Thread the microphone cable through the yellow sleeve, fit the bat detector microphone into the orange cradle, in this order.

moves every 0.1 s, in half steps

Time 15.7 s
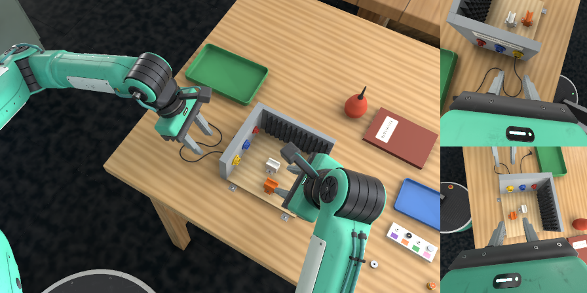C563 R526685327469584545551475582040e512676223 L485702356543588482461500408042e381686398

L501508493500472500497
L501506493500472497500
L499506492500472497500
L498506493500472500500
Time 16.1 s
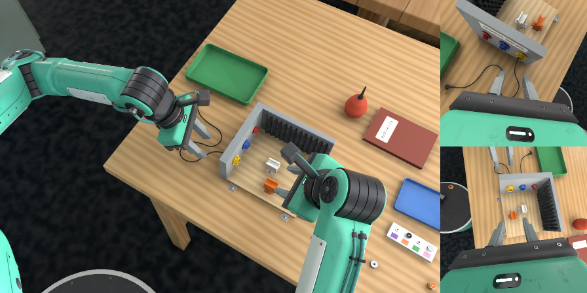C563 R526685327469584545551475582040e512676223 L485705355547588491482500402039e381689396

L499506494500472500497
L501508493500472500500
L501508493501472498500
L499508494501472498500
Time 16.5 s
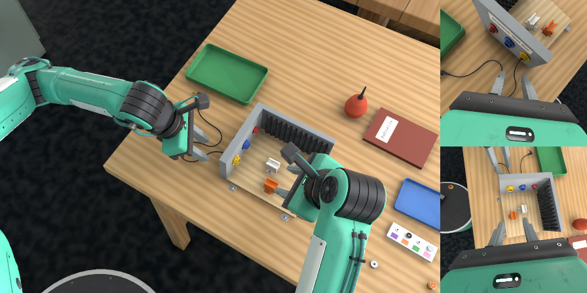C563 R526685327469584545551475582040e512676223 L485707354548588501503500400036e384693394

L499506492500472500496
L501508493500478500500
L504512495500484500494
L507518501500490500500
